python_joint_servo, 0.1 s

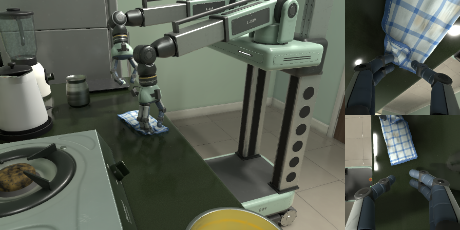R joints -13 86 198 25 -81 10, 651 78 118, 0 44 -90, 100 0 0, 28, tips 0 -23 145, 12 22 147, -12 22 147. L joints 12 79 183 -8 -81 21, 612 329 23, -7 13 -99, -85 -53 -1, 34, tips 0 26 145, 12 -25 147, -12 -25 147. Torso joints 692. Camera 861 1181 462, -32 -86 -41, -94 35 0
right.servo_j([-0.232, 1.501, 0.198, 0.444, -1.406, 0.180])
right.gripper.move(0.028)
right.move_thumb(0.000, -0.023, 0.145)
right.move_index(0.012, 0.022, 0.147)
right.move_middle(-0.012, 0.022, 0.147)
left.servo_j([0.216, 1.376, 0.183, -0.147, -1.415, 0.364])
left.gripper.move(0.034)
left.move_thumb(0.000, 0.026, 0.145)
left.move_index(0.012, -0.025, 0.147)
left.move_middle(-0.012, -0.025, 0.147)
torso.move(0.692)

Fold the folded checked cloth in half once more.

right.move_index(0.012, 0.021, 0.147)
left.servo_j([0.215, 1.373, 0.183, -0.144, -1.409, 0.365])
left.move_thumb(0.000, 0.026, 0.146)
